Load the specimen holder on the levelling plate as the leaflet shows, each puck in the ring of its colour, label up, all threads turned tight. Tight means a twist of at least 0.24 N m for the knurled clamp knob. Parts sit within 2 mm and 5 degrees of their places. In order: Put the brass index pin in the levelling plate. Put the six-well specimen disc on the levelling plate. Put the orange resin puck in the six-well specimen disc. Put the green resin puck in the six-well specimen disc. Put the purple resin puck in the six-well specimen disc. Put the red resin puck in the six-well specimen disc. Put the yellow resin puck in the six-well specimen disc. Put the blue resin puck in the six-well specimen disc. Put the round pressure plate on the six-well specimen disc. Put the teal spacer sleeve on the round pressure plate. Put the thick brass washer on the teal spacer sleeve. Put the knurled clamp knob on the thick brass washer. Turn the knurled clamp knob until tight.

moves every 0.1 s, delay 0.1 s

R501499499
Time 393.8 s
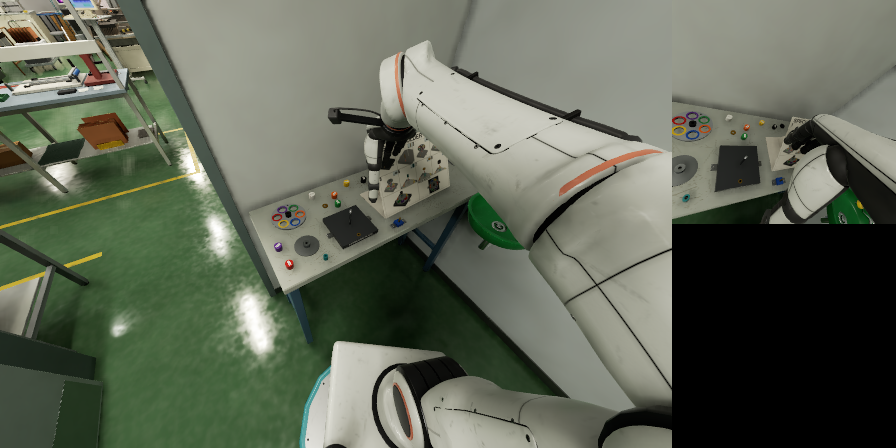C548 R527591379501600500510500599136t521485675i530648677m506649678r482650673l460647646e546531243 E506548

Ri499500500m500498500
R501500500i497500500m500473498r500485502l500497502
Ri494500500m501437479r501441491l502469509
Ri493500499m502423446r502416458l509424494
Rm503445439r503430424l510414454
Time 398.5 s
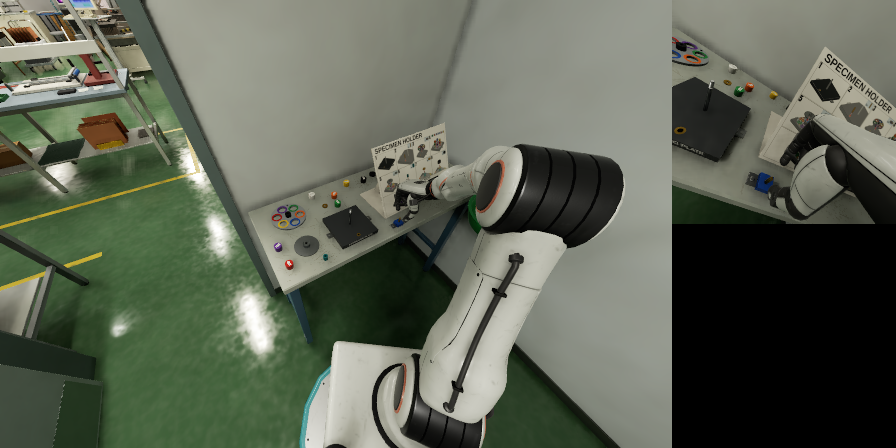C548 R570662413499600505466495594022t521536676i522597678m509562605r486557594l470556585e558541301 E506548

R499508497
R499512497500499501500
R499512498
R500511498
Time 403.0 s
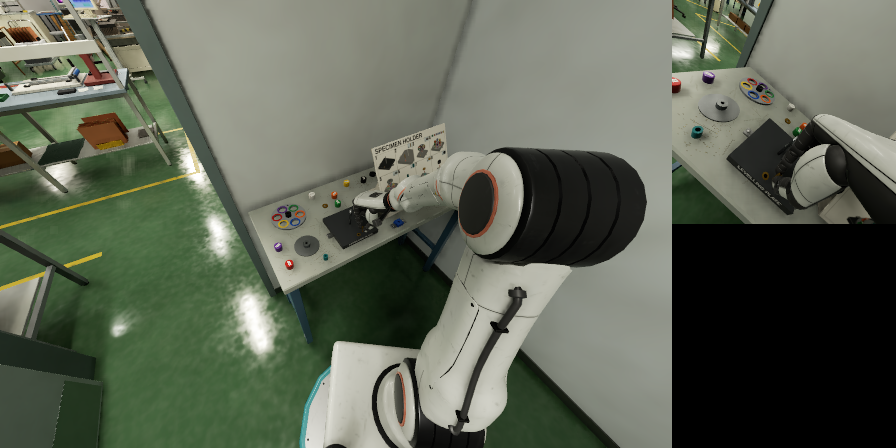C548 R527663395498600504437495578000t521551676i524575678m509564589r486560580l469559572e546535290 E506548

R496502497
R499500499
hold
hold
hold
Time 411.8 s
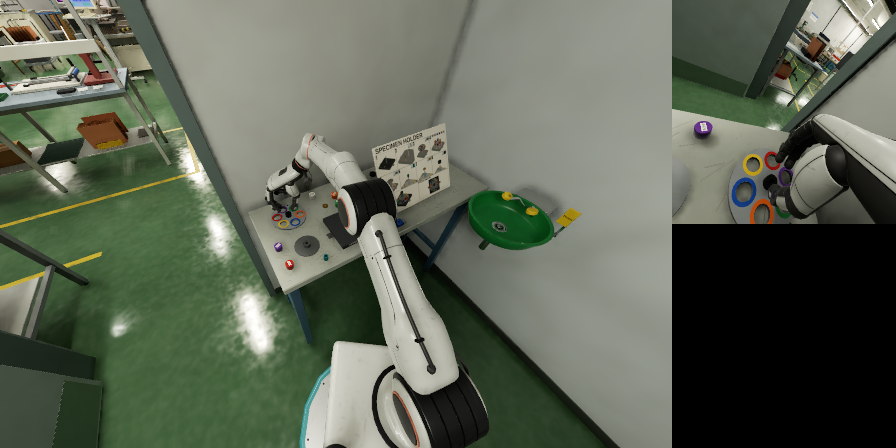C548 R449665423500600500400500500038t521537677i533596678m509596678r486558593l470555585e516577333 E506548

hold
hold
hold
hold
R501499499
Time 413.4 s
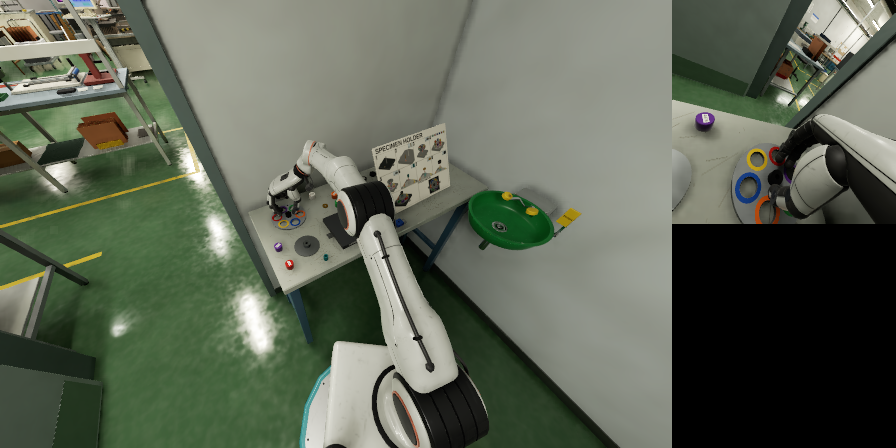C548 R450670424500600500400500500038t521537677i533596678m509596678r486558593l470555585e516579334 E506548

hold
hold
hold
hold
Rt500502500i500498500m500497500
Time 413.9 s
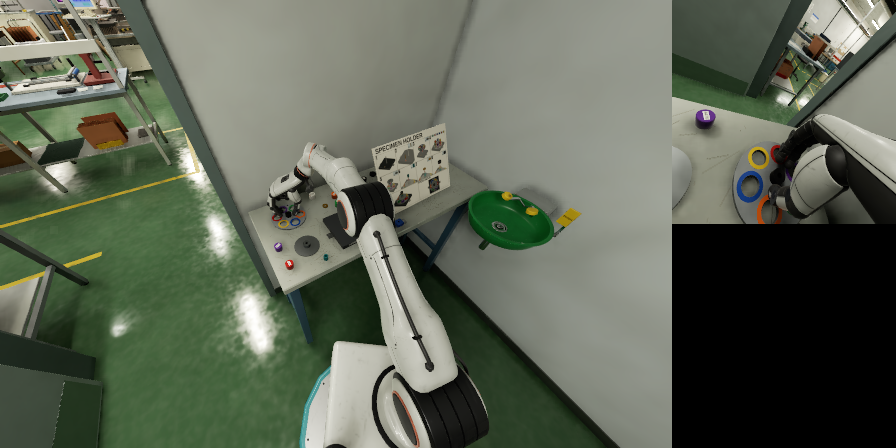C548 R450672424499600500400499500038t521537677i533596678m509596678r486558593l470555585e516580335 E506548

Rt500505500i500495500m500495500
hold
Rt500504500i500495500m500495500
Rt500504500i500495500m500495500
Rt500499500i500495500m500495500
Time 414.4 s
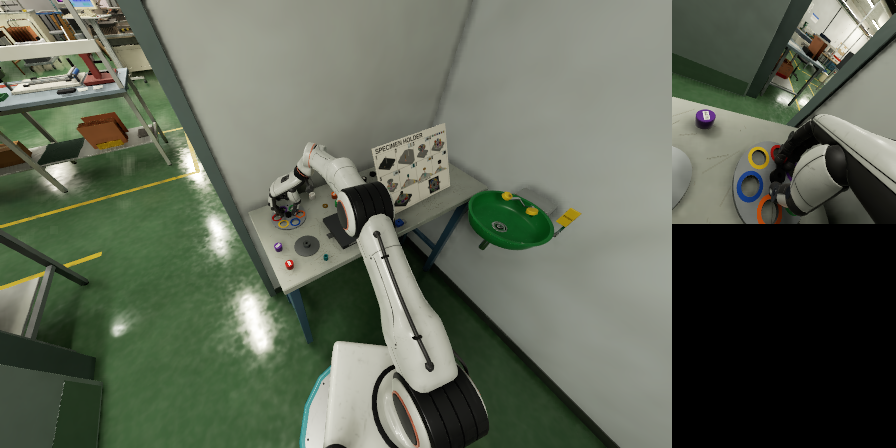C548 R450672424500600500400500500028t521541677i533590678m509591678r486558593l470555585e516580335 E506548

Ri500495500m500495500
Ri500495500m500495500
Ri500495500m500495500
Ri500495500m500495500
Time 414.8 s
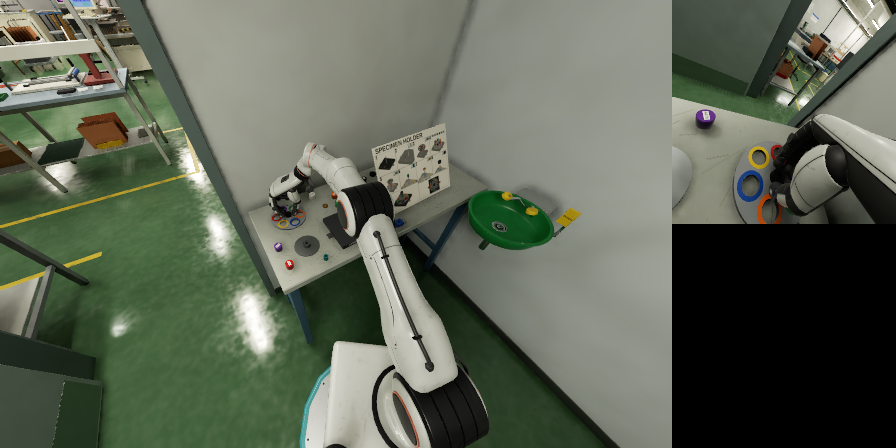C548 R450672424500600500400500500022t521540677i534584678m509584678r486558593l470555585e516580335 E506548

Ri500499500m500495500
R501499499i500501500m500498500
Rt501511498i499495498m500496498r500500499l500501499
Rt501520495i498490497m499493496r500500496l500500496
Rt501514497i499493498m499495497l501500496
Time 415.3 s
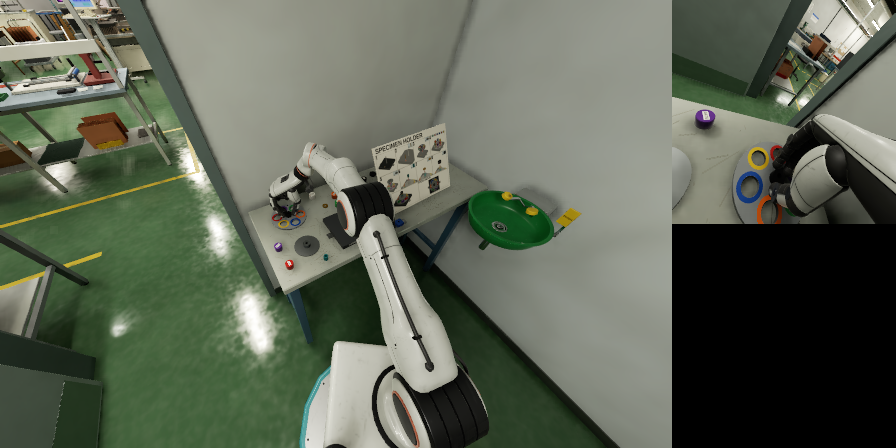C548 R450672424500600500400500500018t522541677i534581678m509580678r486558593l470555584e516580335 E506548

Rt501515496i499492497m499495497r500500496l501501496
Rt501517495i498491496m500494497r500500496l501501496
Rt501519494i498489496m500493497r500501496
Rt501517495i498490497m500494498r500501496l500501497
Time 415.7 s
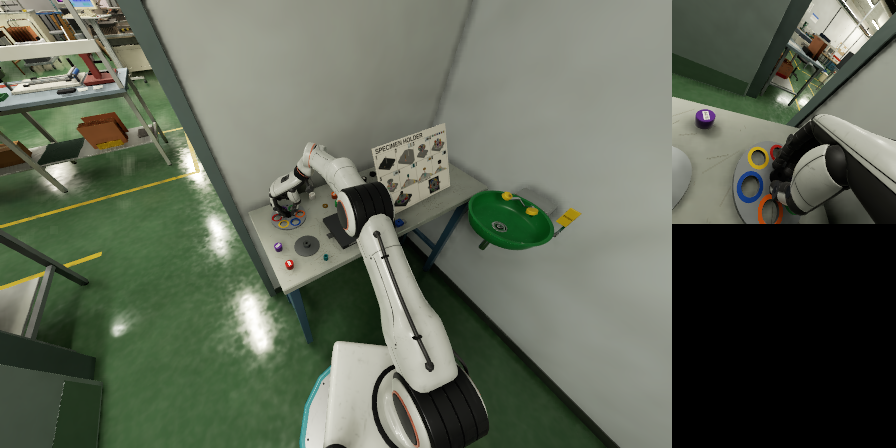C548 R450672424499600500400499500014t522544676i534581678m508578677r486557587l470556578e516580335 E506548

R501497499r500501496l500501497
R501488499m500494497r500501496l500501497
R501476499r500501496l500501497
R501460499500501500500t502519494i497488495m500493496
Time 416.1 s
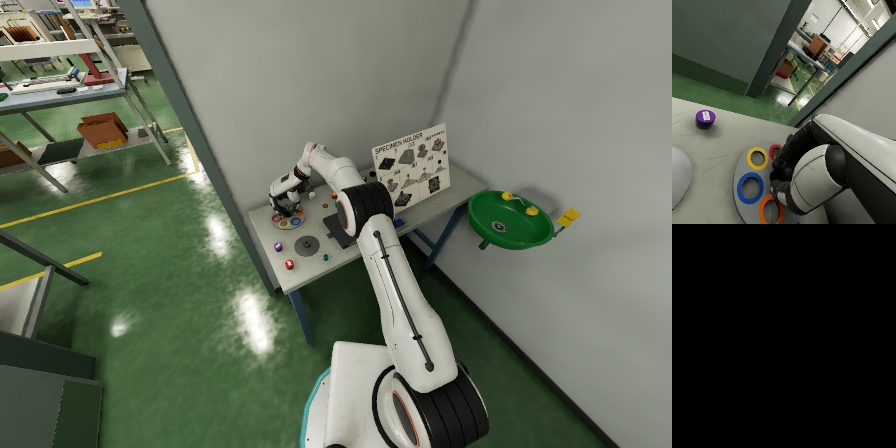C549 R450671424499600500400499500014t521544676i534581678m508578677r486558583l470558575e516580334 E506548

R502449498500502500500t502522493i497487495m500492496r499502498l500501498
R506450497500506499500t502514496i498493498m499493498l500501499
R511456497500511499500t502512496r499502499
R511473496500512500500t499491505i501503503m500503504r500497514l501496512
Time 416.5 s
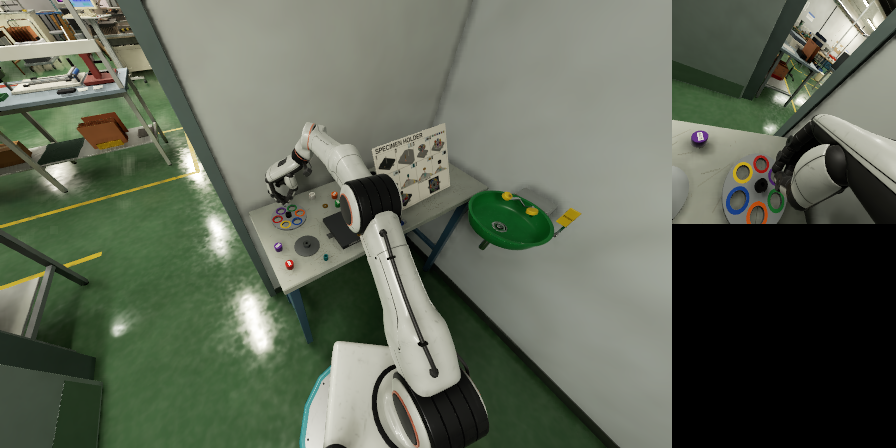C548 R451652424500600501400500505000t522559672i532572675m508571674r486560580l469559572e518571330 E506548

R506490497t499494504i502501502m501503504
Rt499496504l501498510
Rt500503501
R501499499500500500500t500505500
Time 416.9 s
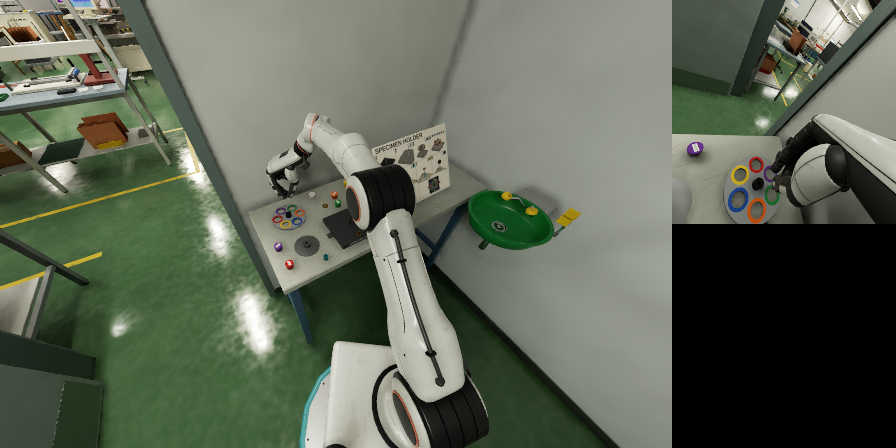C548 R454645423500600500401500515000t521553676i534574678m509574678r486557593l470555584e520564326 E506548

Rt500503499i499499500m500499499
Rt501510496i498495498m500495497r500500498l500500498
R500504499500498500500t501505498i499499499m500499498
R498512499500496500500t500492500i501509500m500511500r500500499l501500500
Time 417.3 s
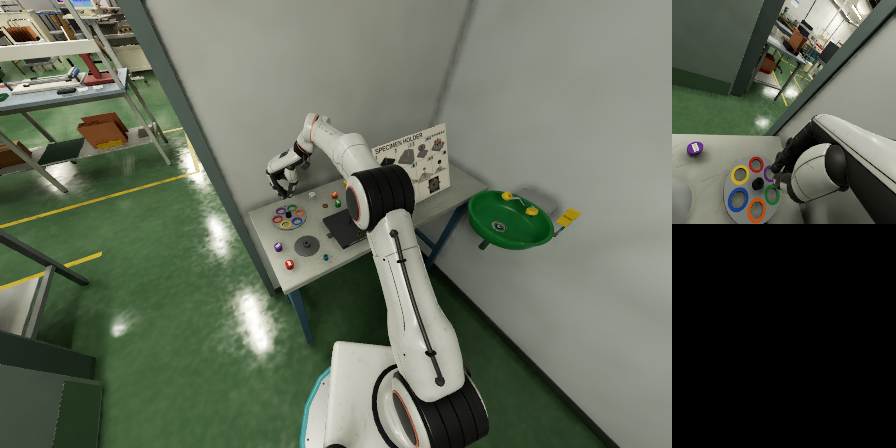C548 R454645423500600500401500516000t521558676i533573678m509573677r486557594l470556584e520564326 E506548

R495523499500494500500t500481501i501517501m501523502r500500501l501500501
R494530499500493500500t500479501i501518501m500521501
R494530500500493500500t500486501i500515501r500500501l500500501
R496526500500494500500i500509500
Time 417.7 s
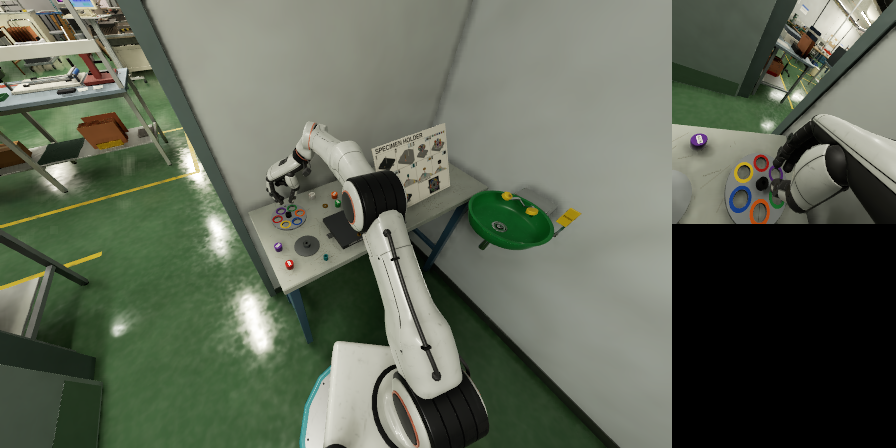C548 R452655423500600500400500507026t521543676i534587678m510592678r486557593l470556584e518570330 E506548

R498519499500496501500
R499513499500498501500
R501506499
R501501499
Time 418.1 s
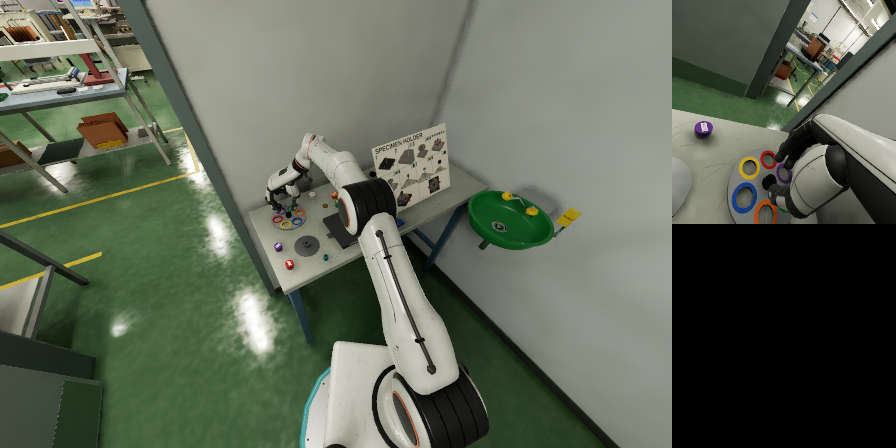C548 R450664423500600500400500500038t521537677i534596678m509596678r486557594l470555585e517577333 E506548

hold
hold
hold
R501504499
R501510499
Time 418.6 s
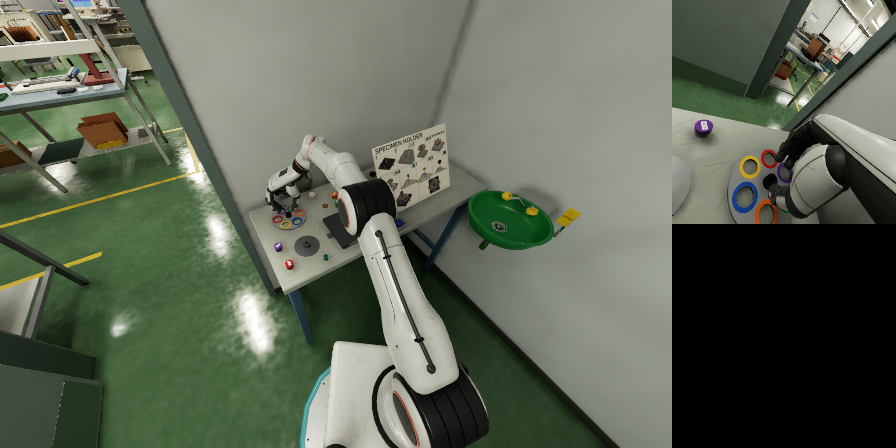C548 R450665423500600500400500500038t521537677i534596678m509596678r486557594l470555585e517577333 E506548

R501513499
R501511499501500500500
R501509499
R500506499
